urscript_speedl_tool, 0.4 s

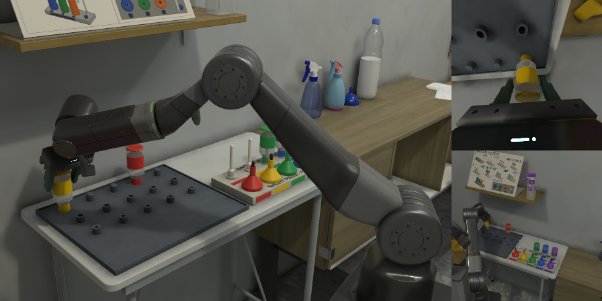R -382 557 1103, -35 87 36, -70 0 -71, 57. Base. Camera 641, 1 39 92, 100 -2 0

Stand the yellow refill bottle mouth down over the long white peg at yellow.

speedl(in_tool([0.000, 0.000, 0.001, 0.00, 0.00, 0.00]), a=5)
rq_move(155)
set_base([0.000, 0.000, 0.000])
